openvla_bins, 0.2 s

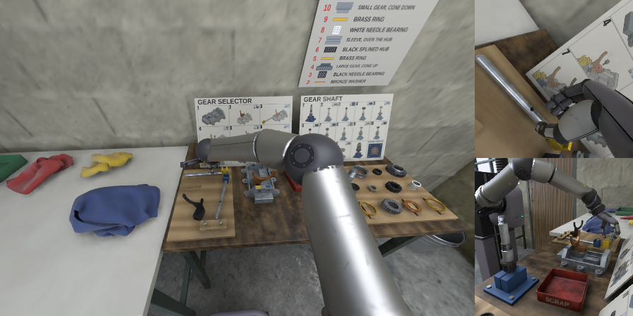R -102 46 657, 3 75 66, -8 -66 75, 21, tips 13 22 104, 18 57 105, 4 56 105, -10 57 102. Base. Camera 519, 0 -75 -66

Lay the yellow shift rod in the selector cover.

128 134 133 128 128 129 64 127 127 128 128 127 128 128 128 128 128 128 128 128 128 128
